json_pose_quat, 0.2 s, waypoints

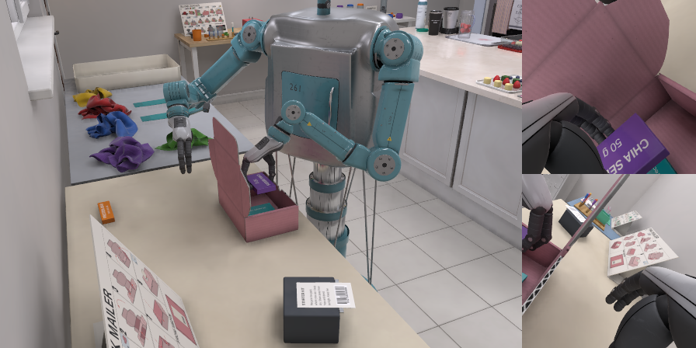R 449 -203 162, 11 13 -99, 70 70 17, 78, tips 15 0 125, 21 94 126, 4 93 125. L 346 -26 113, 0 0 -100, -88 48 0, 53, tips 15 -8 124, 21 -76 126, 4 -76 125. Base. Camera 1265 729 718, -70 -57 -44, -62 79 -3
{"right": {"position": [0.449, -0.203, 0.162], "rotation": [0.029, 0.381, 0.921, 0.081], "gripper": 0.078, "thumb": [0.015, 0.000, 0.125], "index": [0.021, 0.094, 0.126], "middle": [0.004, 0.093, 0.125]}, "left": {"position": [0.346, -0.026, 0.113], "rotation": [0.001, -0.510, 0.860, 0.000], "gripper": 0.053, "thumb": [0.015, -0.008, 0.124], "index": [0.021, -0.076, 0.126], "middle": [0.004, -0.076, 0.125]}, "base": [0.000, 0.000, 0.000]}

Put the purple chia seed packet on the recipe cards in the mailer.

{"left": {"position": [0.353, -0.026, 0.077], "rotation": [-0.003, -0.502, 0.865, 0.002], "gripper": 0.038, "thumb": [0.014, -0.021, 0.123], "index": [0.021, -0.067, 0.124], "middle": [0.004, -0.071, 0.124]}}
